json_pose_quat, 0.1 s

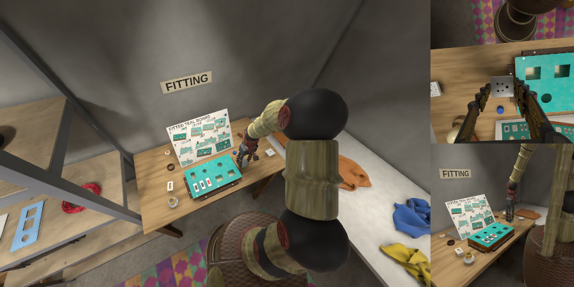R 487 -32 104, 0 0 -100, -31 95 0, 54. Base. Camera 47 185 908, 59 -5 -80, -8 -100 0
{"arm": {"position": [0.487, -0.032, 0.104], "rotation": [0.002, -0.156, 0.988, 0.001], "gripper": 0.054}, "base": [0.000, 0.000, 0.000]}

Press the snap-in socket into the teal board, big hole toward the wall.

{"arm": {"position": [0.481, -0.018, 0.105], "rotation": [-0.003, -0.075, 0.997, 0.001], "gripper": 0.041}}
